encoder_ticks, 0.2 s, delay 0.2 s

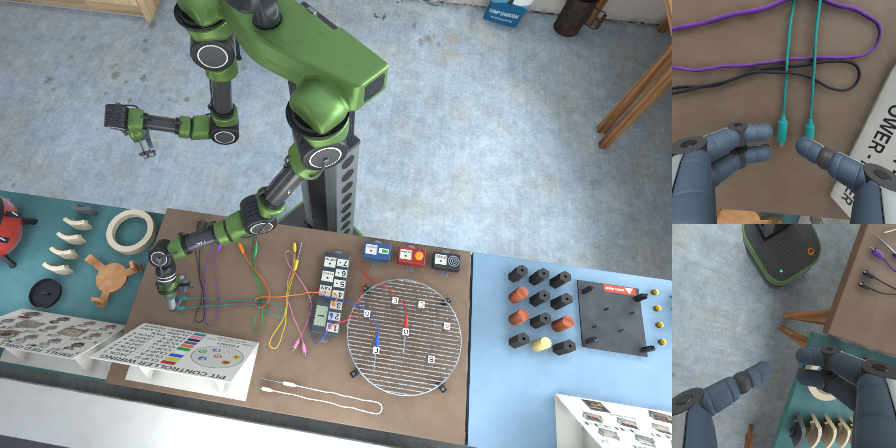R joints 36 3 110 -30 -112 -112, 366 -454 1017, 1 25 -97, 46 86 23, 23, tips 0 -20 130, 12 20 131, -12 19 130. L joints -27 27 52 -44 -70 -96, 618 36 886, 4 4 -100, 70 71 5, 22, tips 0 20 130, 12 -19 131, -12 -19 131. Torso joints 778. Base. Camera 471 705 2389, -28 -30 -91, -74 68 0
2456,2084,3304,1710,775,771,23,0,-20,130,12,20,131,-12,19,130,1742,2360,2643,1553,1246,958,22,0,20,130,12,-19,131,-12,-19,131,778,0,0,2048

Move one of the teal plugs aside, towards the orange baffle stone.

2456,2083,3305,1710,775,771,23,0,-20,130,12,20,130,-12,19,130,1742,2389,2531,1527,1299,1034,22,0,20,130,12,-20,131,-12,-20,130,778,0,0,2048
